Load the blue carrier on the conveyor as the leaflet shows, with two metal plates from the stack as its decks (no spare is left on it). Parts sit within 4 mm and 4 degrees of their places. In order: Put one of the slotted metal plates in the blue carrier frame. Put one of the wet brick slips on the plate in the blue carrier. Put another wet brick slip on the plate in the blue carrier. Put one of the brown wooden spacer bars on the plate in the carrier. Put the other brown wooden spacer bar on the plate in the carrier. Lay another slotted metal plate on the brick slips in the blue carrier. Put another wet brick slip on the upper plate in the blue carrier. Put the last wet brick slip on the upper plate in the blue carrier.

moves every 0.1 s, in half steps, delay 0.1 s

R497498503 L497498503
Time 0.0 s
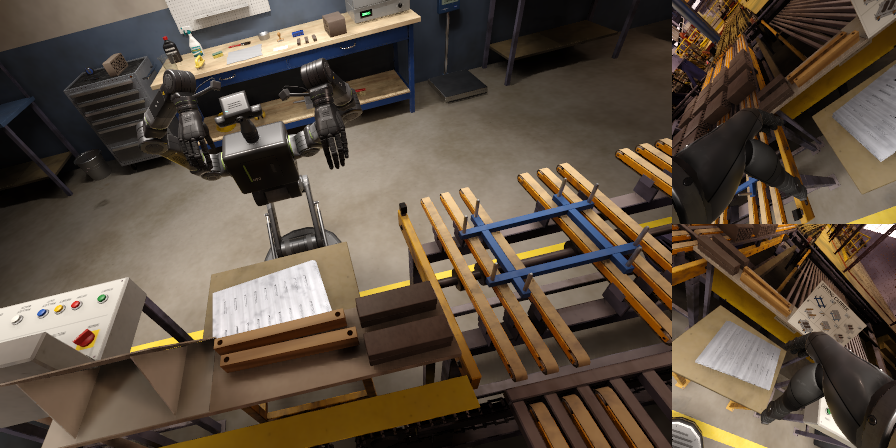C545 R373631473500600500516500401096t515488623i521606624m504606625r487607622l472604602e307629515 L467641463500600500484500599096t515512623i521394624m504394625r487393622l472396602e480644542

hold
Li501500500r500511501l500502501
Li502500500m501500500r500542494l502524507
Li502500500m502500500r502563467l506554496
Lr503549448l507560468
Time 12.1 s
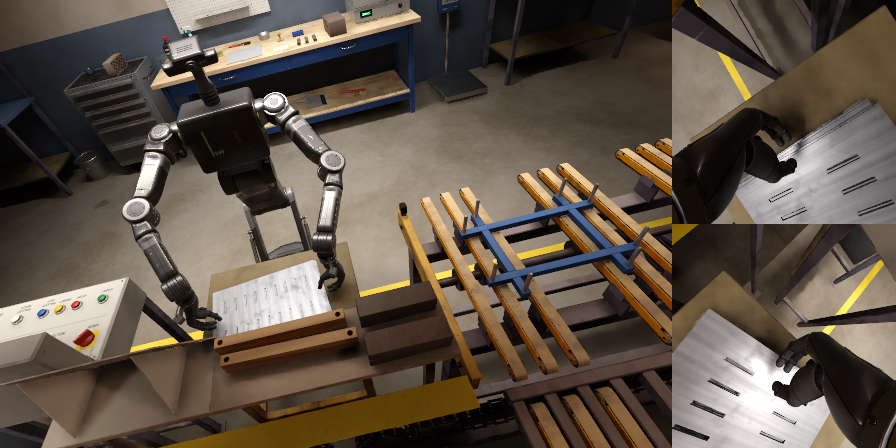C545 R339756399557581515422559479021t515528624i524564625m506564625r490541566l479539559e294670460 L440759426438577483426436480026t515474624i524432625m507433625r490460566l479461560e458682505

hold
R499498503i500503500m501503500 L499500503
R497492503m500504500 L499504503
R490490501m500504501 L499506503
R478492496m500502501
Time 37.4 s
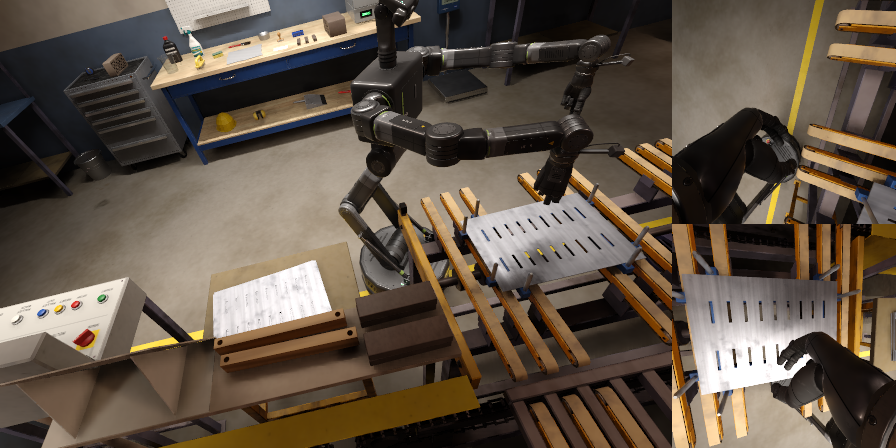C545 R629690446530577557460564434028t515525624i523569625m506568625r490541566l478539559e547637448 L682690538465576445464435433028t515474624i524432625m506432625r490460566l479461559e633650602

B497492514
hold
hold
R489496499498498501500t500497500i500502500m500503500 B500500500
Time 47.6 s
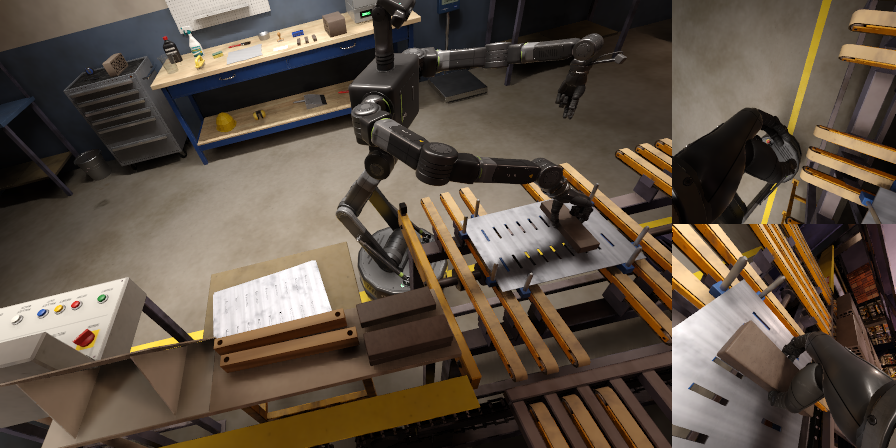C545 R639715433503597475599500515053t515513624i524581625m506581625r490543556l478542551e539646440 L682690541467576444466435432028t515474624i524432625m506432625r490460566l479461559e630650604

R497496503
hold
hold
hold
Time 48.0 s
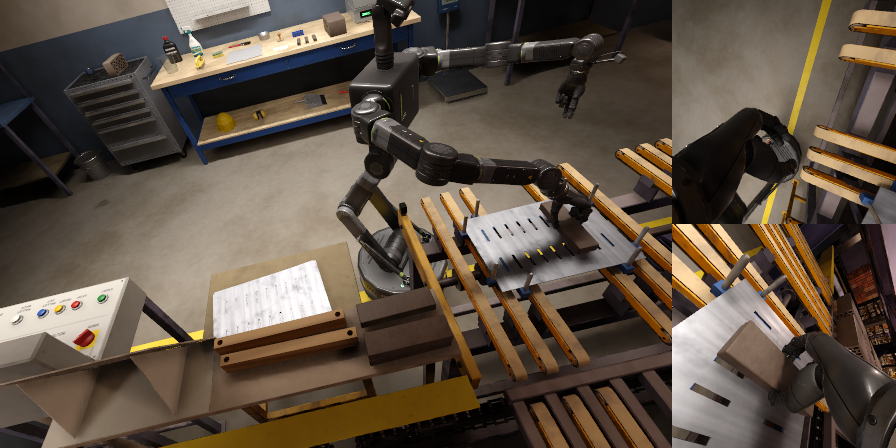C545 R639716434504597475599500515053t515513624i524581625m506581625r490543556l478542551e539646440 L681690541467576444466435432028t515474624i524432625m506432625r490460566l479461559e630650604

hold
hold
R496490501
hold
hold
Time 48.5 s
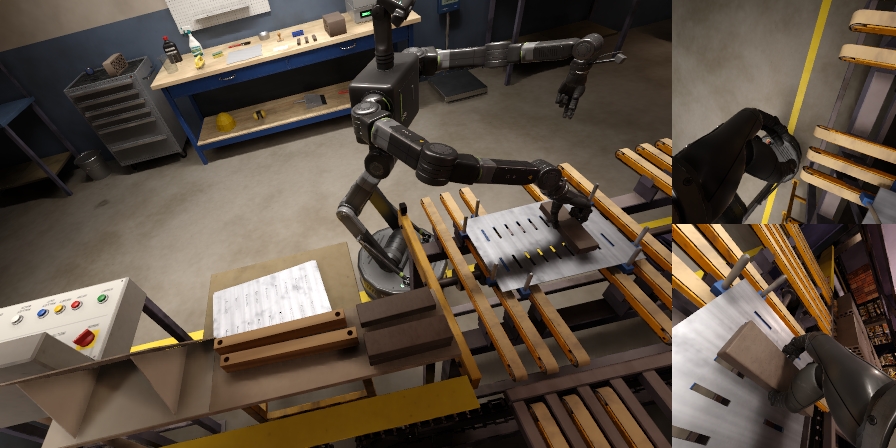C545 R639716433504597474599500515053t515513624i524581625m506581625r490543556l478542551e538646440 L682690541467576444466435432028t515474624i524432625m506432625r490460566l479461559e630650604

R497494503
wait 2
R497498505
R496504508497500499500
R497510509496498499500
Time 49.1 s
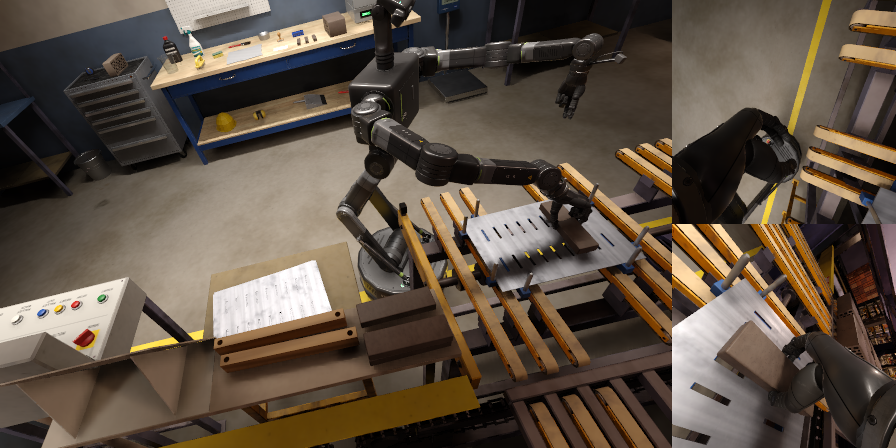C545 R639716433504597474599500515053t515513624i524581625m506581625r490543556l478542551e538646440 L682690541467576444466435432028t515474624i524432625m506432625r490460566l479461559e630650604

R496510508
R496512508496500501500
R495514506
R497514505
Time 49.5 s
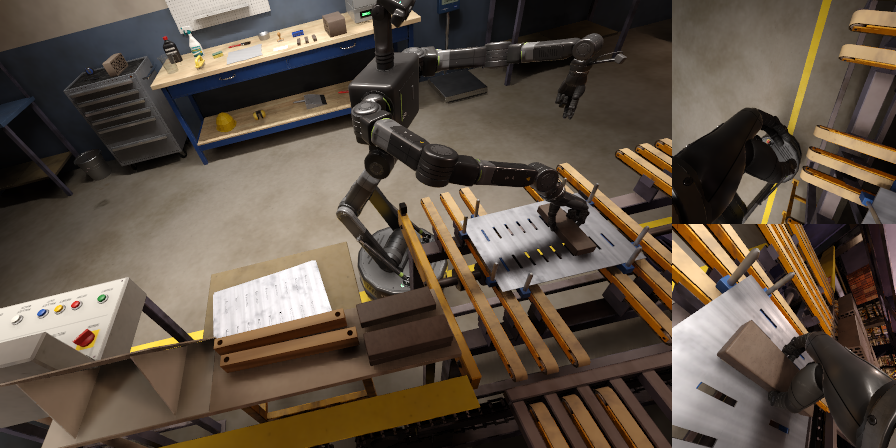C545 R639720434503596472599501515053t515513624i524581625m506581625r490543556l478542551e539647440 L682690541467576444466435432028t515474624i524432625m506432625r490460566l479461559e630650604

R498512501t501516498i500492499m500492498
R499506503t500505500i500497500m500497500
Rt500499500i500501500m500501500
Rt500499500i500502500m500502500
Rt500499500i500502500m500502500
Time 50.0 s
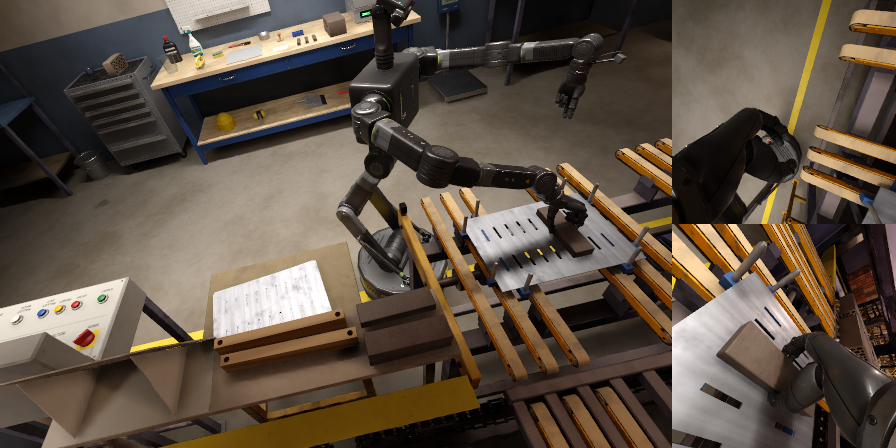C545 R639722435504596472599501515056t515511625i524582625m506582625r490543556l478542551e540649441 L681690542467576444466435432028t515474624i524432625m506432625r490460566l479461559e630650604

Rt500499500i500502500m500502500
R496498501t500494500i500505500m500505500r500499501l500499501
Rt500491500i500508500m500508500r500497503l501498504
Rt500493500i500506500m500506500r500498506l500499503
Rt500497500r500500505l501498505
